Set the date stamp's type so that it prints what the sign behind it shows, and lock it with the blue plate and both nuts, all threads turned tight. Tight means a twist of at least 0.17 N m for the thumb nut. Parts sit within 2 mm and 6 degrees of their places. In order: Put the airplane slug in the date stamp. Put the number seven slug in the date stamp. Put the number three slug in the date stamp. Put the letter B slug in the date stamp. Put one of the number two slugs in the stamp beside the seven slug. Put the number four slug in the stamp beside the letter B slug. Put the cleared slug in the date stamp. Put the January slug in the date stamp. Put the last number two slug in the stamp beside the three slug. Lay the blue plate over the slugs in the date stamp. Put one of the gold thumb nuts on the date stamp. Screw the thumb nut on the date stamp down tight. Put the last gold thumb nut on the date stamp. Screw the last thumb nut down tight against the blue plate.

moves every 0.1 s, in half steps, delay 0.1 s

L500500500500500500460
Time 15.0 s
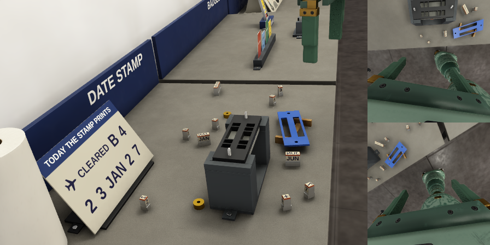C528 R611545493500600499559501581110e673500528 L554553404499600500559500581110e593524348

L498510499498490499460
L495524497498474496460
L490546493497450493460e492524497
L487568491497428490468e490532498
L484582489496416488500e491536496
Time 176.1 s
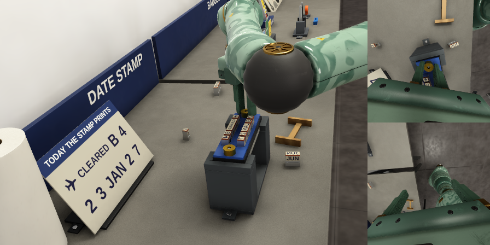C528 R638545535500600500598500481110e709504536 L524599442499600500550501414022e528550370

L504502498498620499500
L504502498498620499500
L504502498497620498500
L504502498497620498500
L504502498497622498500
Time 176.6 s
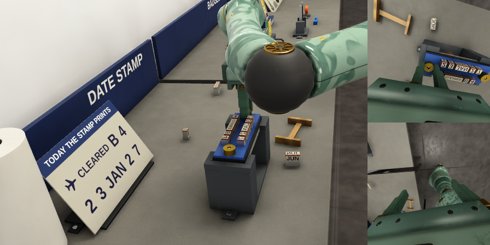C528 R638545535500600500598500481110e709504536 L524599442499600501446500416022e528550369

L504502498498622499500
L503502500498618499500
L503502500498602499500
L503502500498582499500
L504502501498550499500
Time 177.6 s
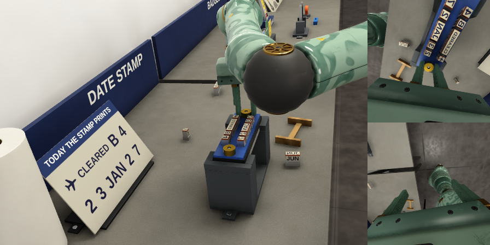C528 R638545535500600500598500481110e709504536 L524599442500600500401500516031e528550370

L503502500
hold
L498498499
L500490500
L500482500502494501500
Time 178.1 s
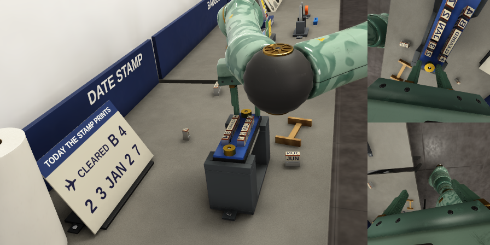C528 R638545535500600500598500481110e709504536 L524599442500600500401500516035e528550370

L500484500502468501500
L501490498500436500500
L500496500500408500500
L500498500499392502500
L502500501499386502500
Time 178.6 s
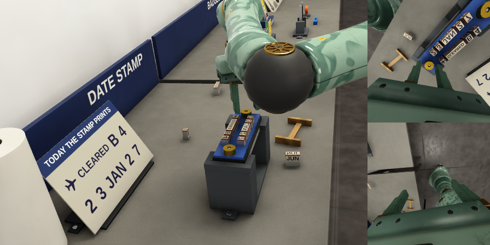C528 R638545535500600500598500481110e709504536 L524597442500600500407500463035e528550370

L503500500500382500500
L501500498500382500500
L500498500499382502500
L500500500499382502500
L503500500500382500500
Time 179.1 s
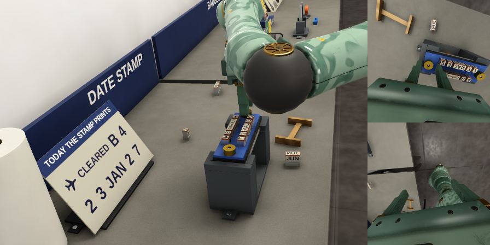C528 R638545535500600500598500481110e709504536 L524597442500600500491500400035e528550370

L501498498500384500500
L501500498499382502500
L500504500499382502500
L500506500500386500500
L500512500500400500500
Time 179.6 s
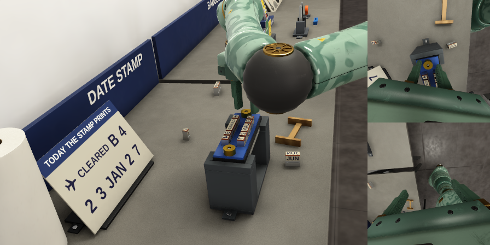C528 R638545535500600500598500481110e709504536 L524597442500600500584500446035e528550370

L500516500499420502478
L500510500499454502500
L503504500500484500500
hold
L503504500500506500500
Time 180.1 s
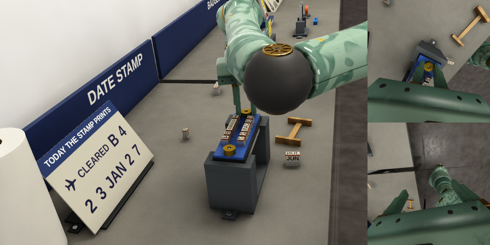C528 R638545535500600500598500481110e709504536 L524599442500600500600500493022e528550370

L503504500500534500500
L503504500501566498500
L503504500501594498500
L504504498501612498500
L504504498500620497500
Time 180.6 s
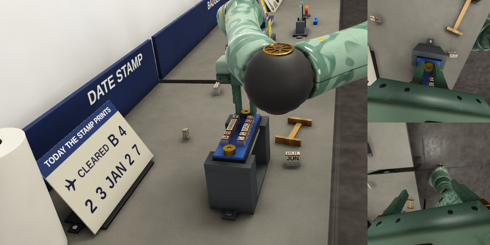C528 R638545535500600500598500481110e709504536 L524599442499600500583501444022e528550370

L504504498500620497500
L504504498500620497500
L504504498500620497500
L504504498498620496500
L504504498497622498500
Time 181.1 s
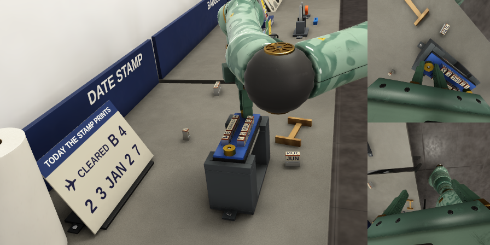C528 R638545535500600500598500481110e709504536 L524599442499600501487501401022e528550369

L504504498498622499500
L504504498498620499500
L504504498498620499500
L504504498498618499500
L504504498497604498500
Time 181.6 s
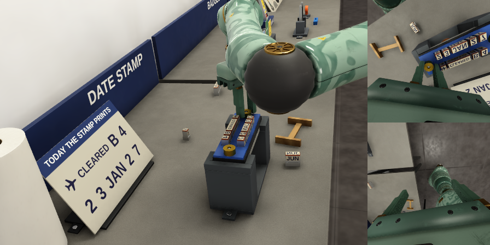C528 R638545535500600500598500481110e709504536 L524599442499600501406500467022e528549369

L504504498498584499500
L504504498498550499500
hold
hold
hold
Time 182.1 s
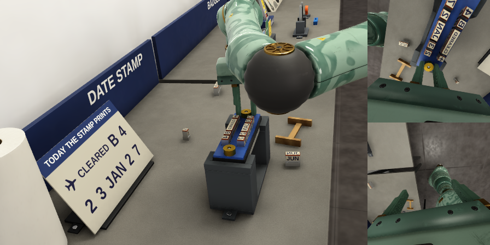C528 R638545535500600500598500481110e709504536 L524599442499600500401499515022e528550369

L504504498498502499513
hold
hold
L500500500
L500494500
L500484500
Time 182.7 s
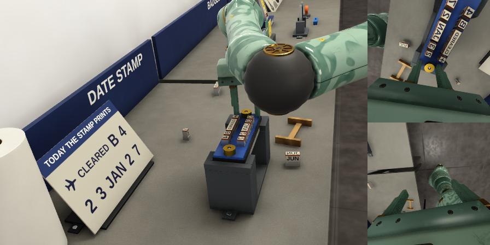C528 R638545535500600500598500481110e709504536 L524600442500600500401500516035e528550370

L500482500500486500500
L503488500500456500500
L501494498499428502500
L500496500499408502500
L500498500500398500500
